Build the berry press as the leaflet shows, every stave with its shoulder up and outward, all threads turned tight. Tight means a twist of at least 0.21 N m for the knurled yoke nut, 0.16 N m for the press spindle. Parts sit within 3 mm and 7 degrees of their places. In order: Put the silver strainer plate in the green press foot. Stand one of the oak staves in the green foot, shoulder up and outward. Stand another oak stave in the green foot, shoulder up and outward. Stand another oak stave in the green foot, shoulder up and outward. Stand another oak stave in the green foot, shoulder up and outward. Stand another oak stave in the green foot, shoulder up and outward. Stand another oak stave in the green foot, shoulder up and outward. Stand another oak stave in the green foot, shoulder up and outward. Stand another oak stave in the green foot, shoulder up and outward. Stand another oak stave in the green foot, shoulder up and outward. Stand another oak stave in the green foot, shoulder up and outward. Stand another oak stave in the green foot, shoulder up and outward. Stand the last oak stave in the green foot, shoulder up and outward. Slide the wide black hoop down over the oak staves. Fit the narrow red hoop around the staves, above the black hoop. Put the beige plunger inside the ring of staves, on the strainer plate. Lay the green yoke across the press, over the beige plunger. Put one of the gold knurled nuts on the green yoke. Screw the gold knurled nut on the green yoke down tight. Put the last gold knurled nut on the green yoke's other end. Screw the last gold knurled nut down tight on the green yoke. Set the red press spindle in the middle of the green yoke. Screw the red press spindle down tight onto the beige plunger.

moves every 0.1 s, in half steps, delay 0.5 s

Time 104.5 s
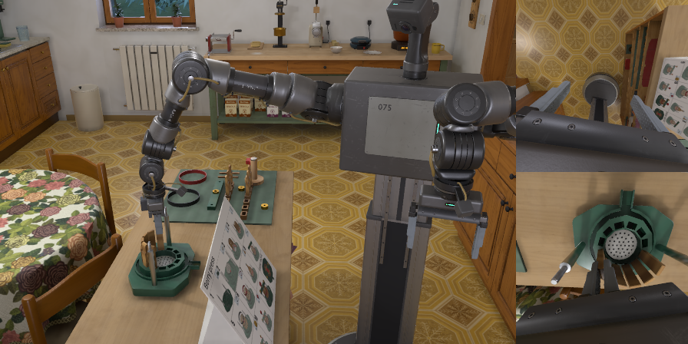C525 R421705579500600500520500402008e454580582 L592641457500600500406500533110e650564471

R500486500
R500472500
R501446499
R503422500500500500505
R503416500
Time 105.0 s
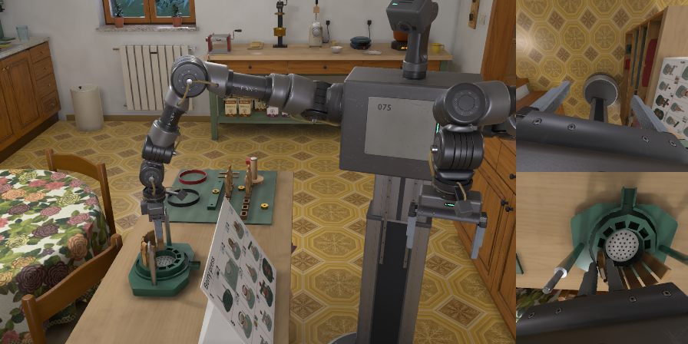C525 R421707579500600500520500402017e453581584 L591641457500600500406500533110e650564471

R503426503
R502452506500502500500
R505476512500506500500e511478501
R511492530501514499500
R520498549501524499500
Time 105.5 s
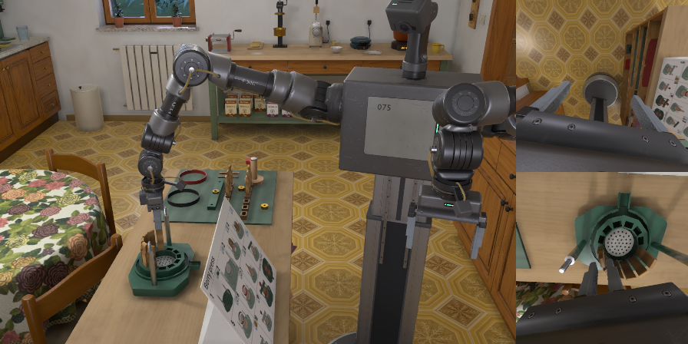C525 R421696579500600500520500402017e456572585 L591641457500600500406500533110e650564471

R529500563500532500500
R534500572500536500500
R535500576500538500500
R535504576500538500500e504492544
R532506573500538500500e505496541
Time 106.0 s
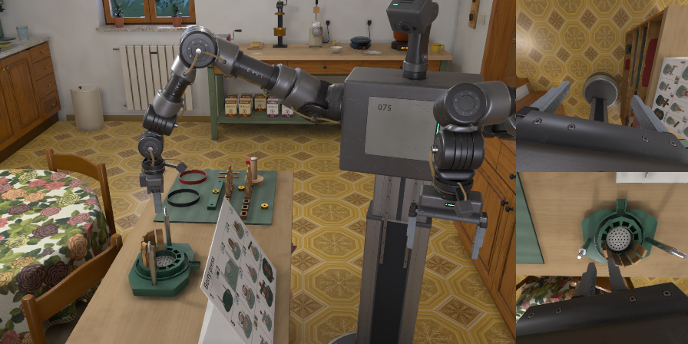C525 R423685584500600500513500401022e460561589 L591641457500600500406500533110e650564471

R532506576500538500500e503498543
R534508574500538500500
R535508576501538499500
R535510576501538499500
R532508576500538500500
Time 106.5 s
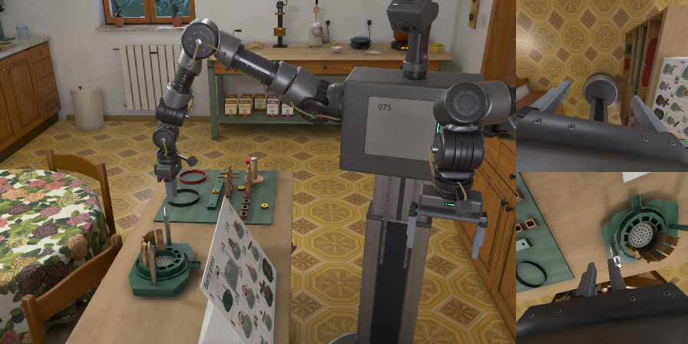C525 R432685603500600500479500402022e462558602 L591641457500600500406500533110e650564471

R534510574500538500500
R534510574500538500500
R532510576500538500500
R532508576500538500500e500516530
R531508574500536500500
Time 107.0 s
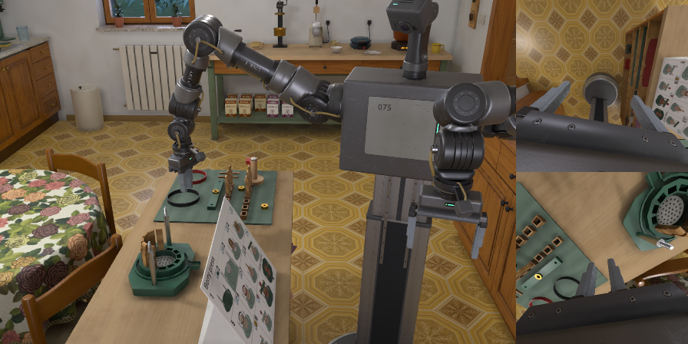C525 R440687623500600500447500415022e463559613 L591641457500600500406500533110e650564471

R534508574501536499500
R534510574501538499500
R535510576500538500500
R534510574500538500500
R534508574500538500500
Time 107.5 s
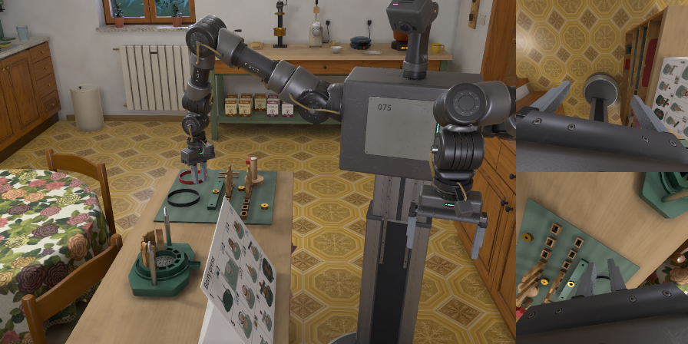C525 R448690641500600500423500437022e463562621 L591641457500600500406500533110e650564471

R532508573500536500500
R534510574500536500500
R531516571501536501500
R527522567501534501500e480574510
R517528549503524500500e455616473
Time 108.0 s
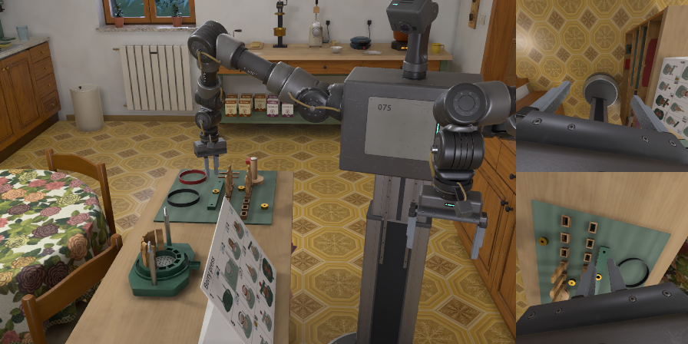C525 R458693663500600500404500471022e463569633 L591641457500600500406500533110e650564471

R514534531501516499500e458624468
R512536516499510499500e481592490
R507528507e493552498
R503516503e499524501
R504508502e496514496
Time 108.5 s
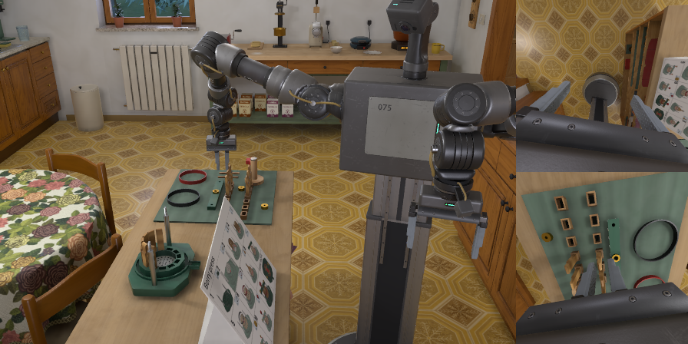C525 R466697682500600500400500502022e459586636 L592641457500600500406500533110e650564471

hold
hold
hold
hold
hold
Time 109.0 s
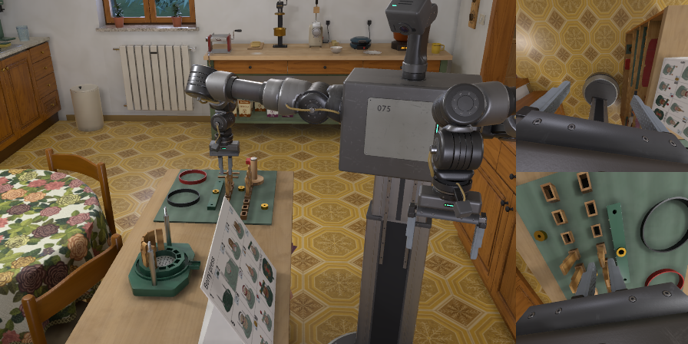C525 R467704685500600500400500508022e457600635 L591641457500600500406500533110e650564471

hold
hold
R499508499
R499518499
R499530499
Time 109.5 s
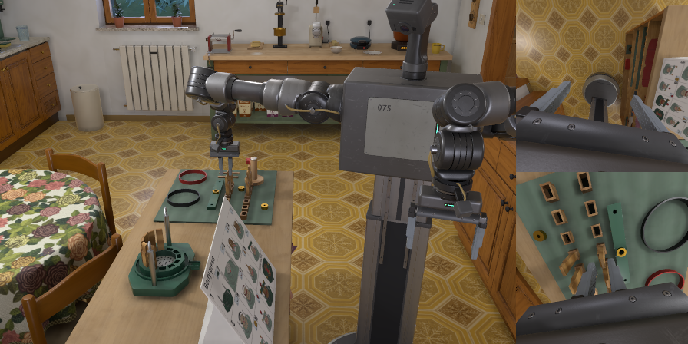C525 R467704685500600500400500508022e457601635 L591641457500600500406500533110e650564471

R500534500
R501530499
R500522500
R500512500
hold
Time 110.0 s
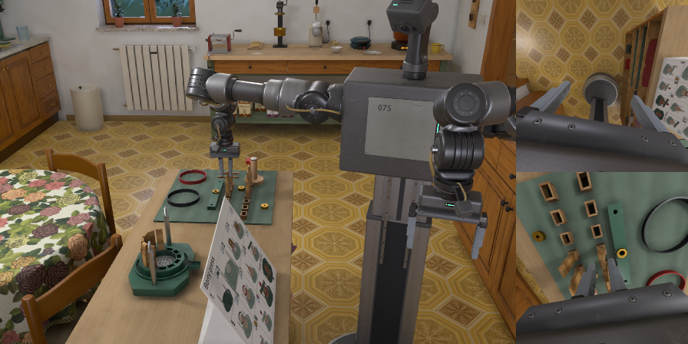C525 R467706685500600500400500508022e457602635 L591641457500600500406500533110e650564471

hold
R500498500501500501478
hold
hold
hold
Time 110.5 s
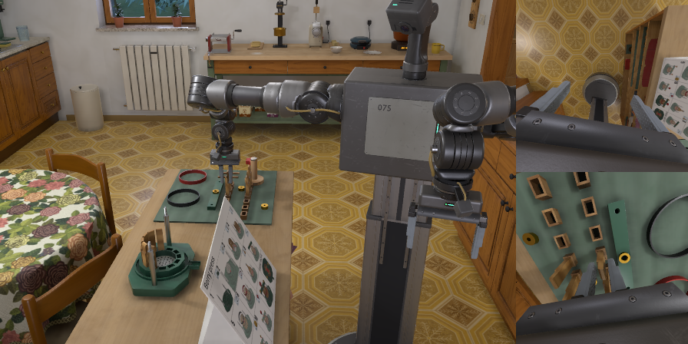C525 R467713684500600500400500508022e457608636 L591641457500600500406500533110e650564471

R501498501
R501488501
R501472501e498486494 Le500498500
R500448497e494470487
R498426491500498500500
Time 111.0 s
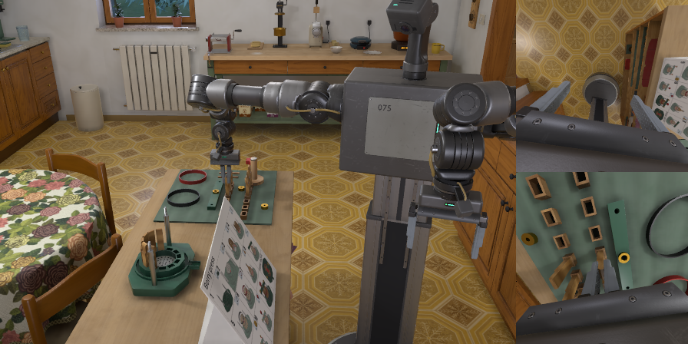C525 R467713684500600500400500508008e457608635 L591641457500600500406500533110e650564471

R488424465499488499500
R478432439499478499500
R468446416500470500500
R465460406500466500500
R465468403499464499500
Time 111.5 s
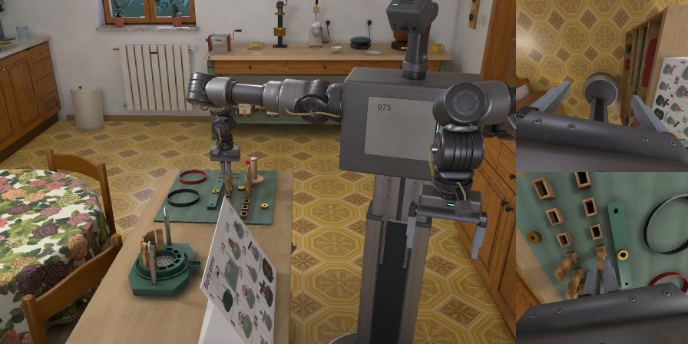C525 R467705684500600501400500508008e456601633 L591641457500600500406500533110e650564471

R464468401499464499500
R464466401500466500500
R464466401500464500500e512446423
R464466401500464500500e515454423
R464468401500464500500e518458423
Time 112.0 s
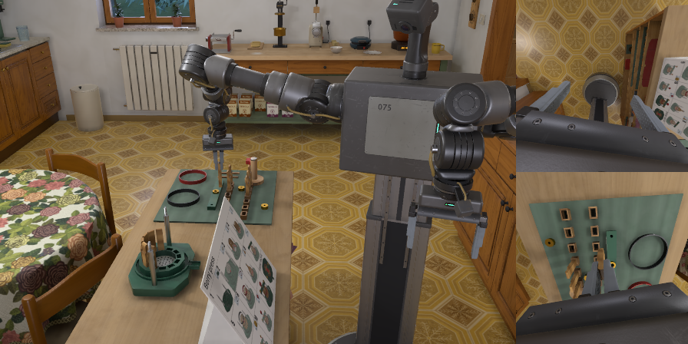C525 R460690665499600500401499484008e456577618 L591641457500600500406500533110e650564471

R464468401499466499500e520462423
R463468404499466499500
R462466403499464501500
R462466403499464501500e528472430
R464466401500466500500e528478432
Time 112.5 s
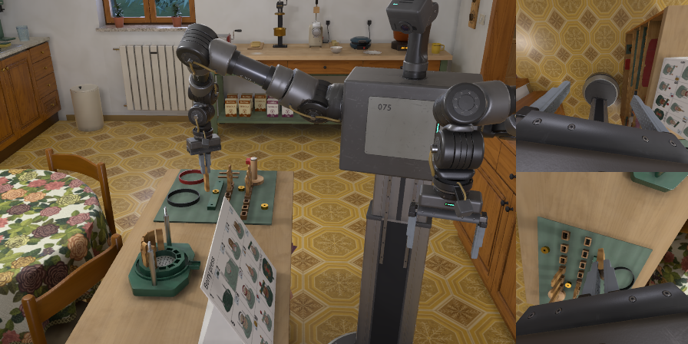C525 R450681639500600500412500452008e459562598 L591641457500600500406500533110e650564471

R465468403500466500500e528482435
R464470401500464500500e529482445
R463474404499464499500e526476472
R465478406497466500500e521472497
R464488411499468501500e512478513
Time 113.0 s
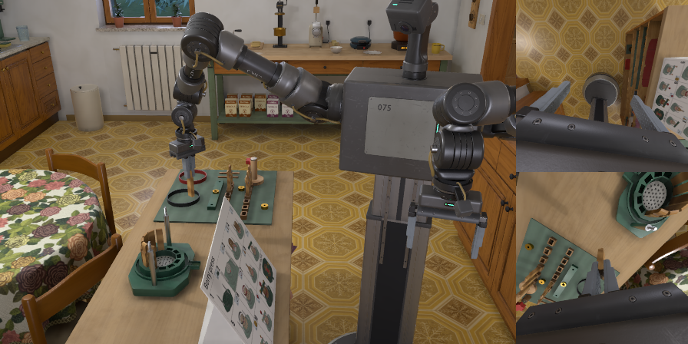C525 R440673613500600500432500427008e466554579 L591641457500600500406500533110e650564471

R473516433500474503500e493502519
R484548458499484501500e473524524
R493576480500492500500e458544537
R495590494e452556545
R499594501e454566530
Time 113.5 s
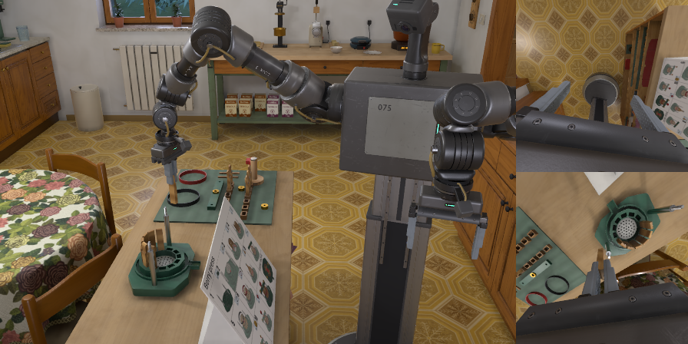C525 R431666589501600500456500410008e472549572 L591641456500600500406500533110e650564471

R501590501e460568509
R503574500e470560500
R503556500e479548497
R501536499
R500522500
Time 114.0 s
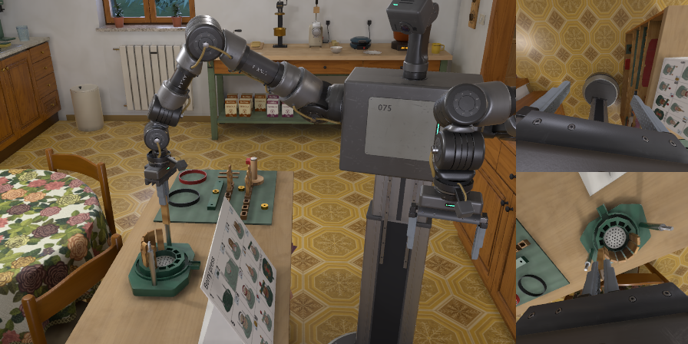C525 R427680579500600500469500405008e464557580 L591641457500600500406500533110e650564471

R501512501
hold
hold
hold
R500500500
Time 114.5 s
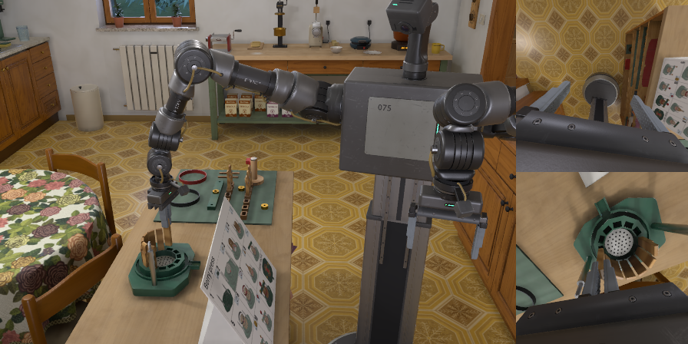C525 R427698579500600500469500405008e457571580 L591641457500600500406500533110e650564471

R500500500
hold
hold
R503502500
R503506500
R503510500
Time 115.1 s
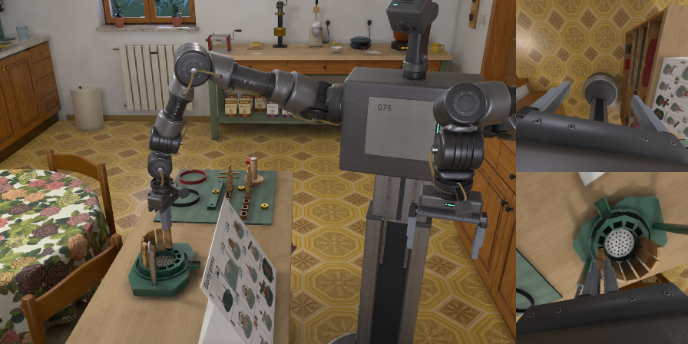C525 R427700579500600500469500405008e456573580 L591641457500600500406500533110e650564471

R501510499
R500508500
R500508500
hold
hold
hold
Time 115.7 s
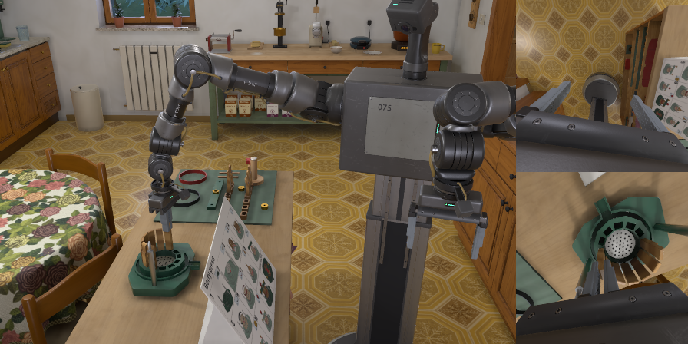C525 R428701579500600500469500405008e456574580 L591641457500600500406500533110e650564471

R500506500
R500514500
R500520500
R500518500500500500510
R500510500500500500509e495510510
hold
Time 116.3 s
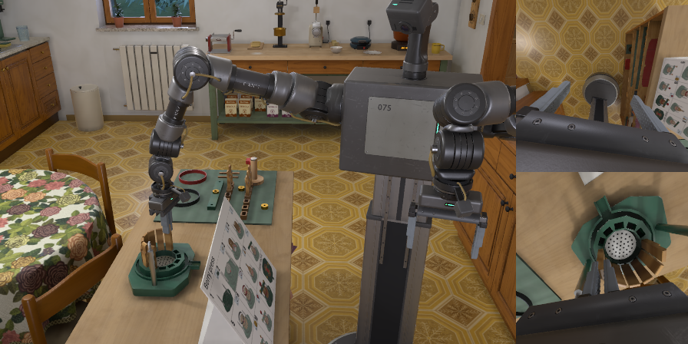C525 R428703579500600500469500405008e455576580 L591641457500600500406500533110e650564471

hold
R501498501
R501486501
R500470500
R501444499
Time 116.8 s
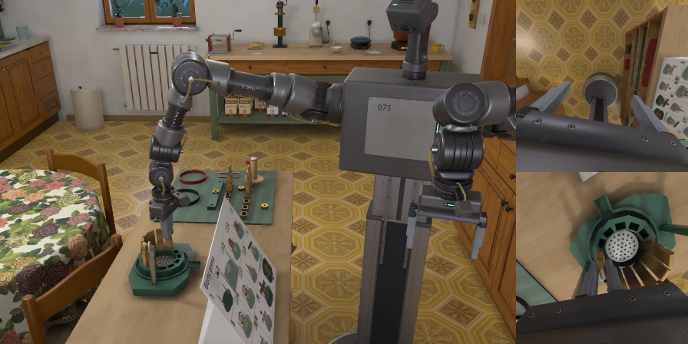C525 R428707579500600500469500405017e454579581 L591641457500600500406500533110e650564471

R503420500500500500505
R503416500e530430500
R503428503500502500500e528442499
R504454507
R508478515500506500500
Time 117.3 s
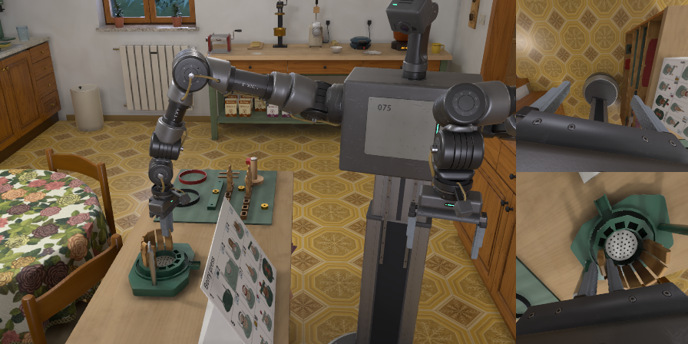C525 R428704579500600500469500405017e455576582 L591641457500600500406500533110e650564471

R519496537501514499500
R532500557500520500500
R545502578500528500500e503486546
R554502591500534500500e503488548
R556506597500534500500e502492554
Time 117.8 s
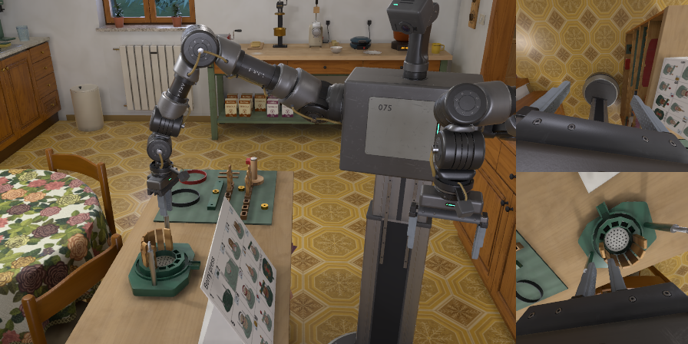C525 R429685580500600500468500405022e462560584 L592641457500600500406500533110e650564471

R556510597500536500500e499498557
R555512598501536499500e498504555
R555512598501536499500e499506554
R556512597500536500500e498512552
R558510599500536500500e498516552
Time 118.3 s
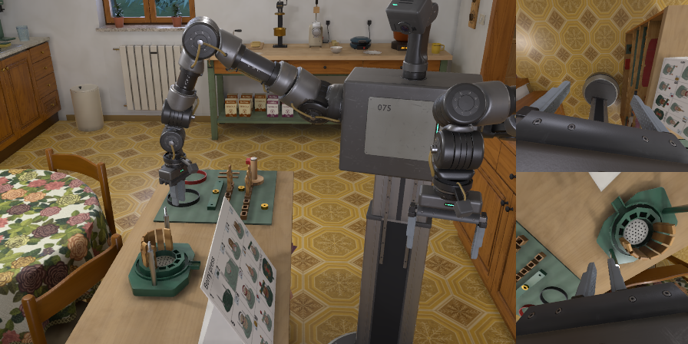C525 R439685599499600500446500416022e463556596 L591641457500600500406500533110e650564471

R558510599500536500500e497520551
R556512597500536500500
R555512598500536500500
R556512600501534499500
R556512600501534499500
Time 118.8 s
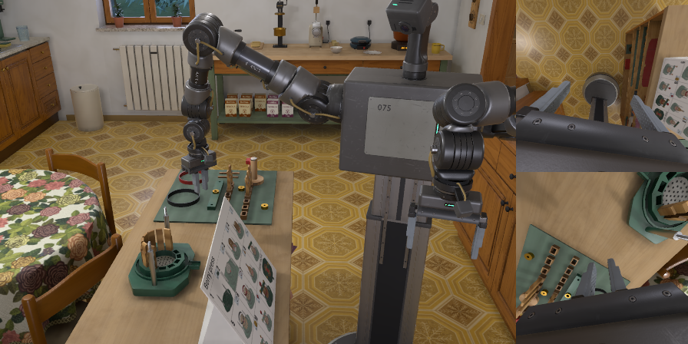C525 R454688625500600500421500438022e462558611 L591641457500600500406500533110e650564471

R555512598500536500500
R556510597500536500500
R556510597500536500500e489574545
R550516590500532500500e480598529
R542520578503526500500e474640513
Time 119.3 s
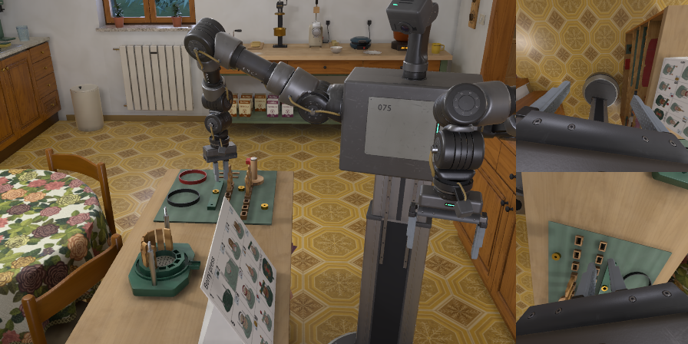C525 R469692651500600500406500467022e461567625 L591641457500600500406500533110e650564471

R535526560503522500500e478652506
R526534541500516500500e496620514
R517538525499510501500
R508532509
R504516504
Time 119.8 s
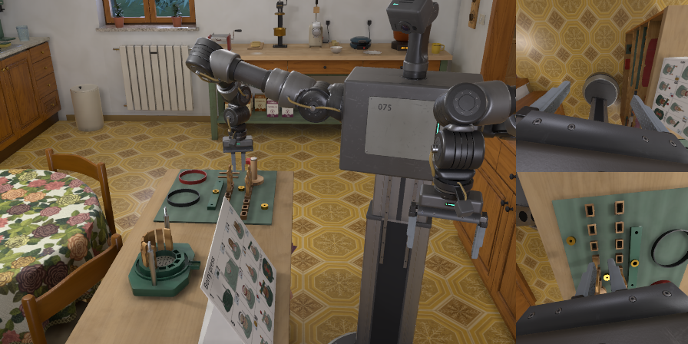C525 R482695675500600499400500498022e457591634 L592641457500600500406500533110e650564471

R500510500
hold
hold
hold
hold
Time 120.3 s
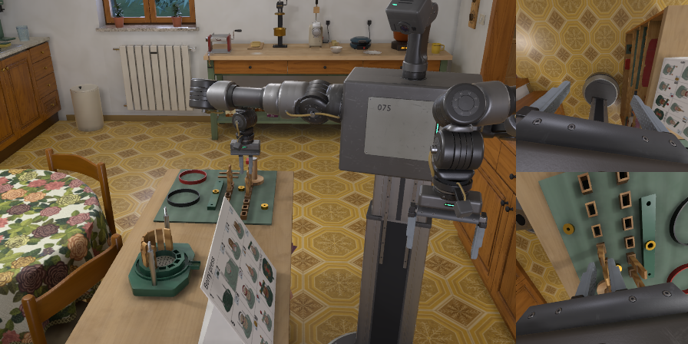C525 R487703683500600499400500508022e458611637 L591641457500600500406500533110e650564471

R500506500
R499516499
R500528497
R499536499
R499532499e502508506
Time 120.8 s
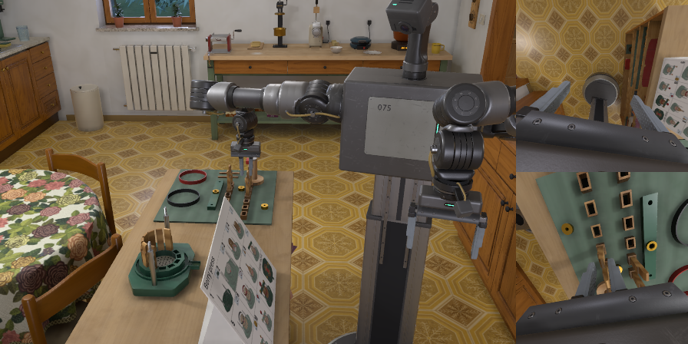C525 R487704683500600500400500508022e458611637 L591641457500600500406500533110e650564471

R500522500
hold
R501504499
hold
R500500500501500499478
